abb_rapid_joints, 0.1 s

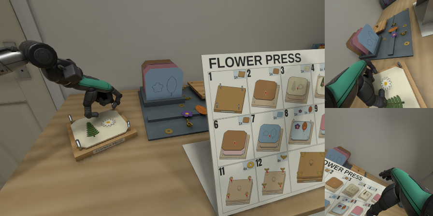R joints 136 84 -57 118 -93 91 -147, 449 -341 338, 43 0 -90, 90 0 43, 96, tips 15 -12 123, 21 106 124, 4 106 125, -13 107 122, -28 104 102. L joints 119 53 -89 93 97 -61 -1, 634 172 63, 1 -1 -100, -76 65 -2, 31, tips 16 -15 108, 16 -78 108, 6 -44 72, -10 -41 62, -22 -40 55. Torso joints 111. Base. Head -1 13. Camera 237 -1 320, 86 -1 -52, -1 -100 0
T_ROB_R: MoveAbsJ [136.4,83.9,-56.6,117.9,-93.5,91.3,-147.0], vmax, fine, tool0;
T_ROB_R: g_MoveTo 96.0;
T_ROB_R: Set_thumb [14.9,-12.0,123.1];
T_ROB_R: Set_index [21.1,105.6,124.2];
T_ROB_R: Set_middle [4.0,106.3,125.3];
T_ROB_R: Set_ring [-12.5,106.7,121.6];
T_ROB_R: Set_little [-28.1,104.4,102.2];
T_ROB_L: MoveAbsJ [118.6,53.3,-89.5,92.7,96.9,-60.6,-0.8], vmax, fine, tool0;
T_ROB_L: g_MoveTo 30.9;
T_ROB_L: Set_thumb [16.1,-15.1,108.0];
T_ROB_L: Set_index [15.7,-78.4,108.3];
T_ROB_L: Set_middle [6.4,-43.6,71.6];
T_ROB_L: Set_ring [-9.7,-40.7,61.6];
T_ROB_L: Set_little [-21.9,-40.0,55.5];
Set_torso [111.3];
Set_base [0.0,0.0,0.0];
Set_head [-0.8,12.9];

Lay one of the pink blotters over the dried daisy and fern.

T_ROB_L: MoveAbsJ [118.7,53.3,-89.4,92.6,97.0,-60.8,-0.8], vmax, fine, tool0;
T_ROB_L: g_MoveTo 31.2;
T_ROB_L: Set_thumb [15.6,-14.9,108.3];
T_ROB_L: Set_index [15.6,-78.4,108.3];
T_ROB_L: Set_middle [6.4,-44.0,73.3];
T_ROB_L: Set_ring [-9.7,-40.7,64.2];
T_ROB_L: Set_little [-21.9,-40.1,58.0];
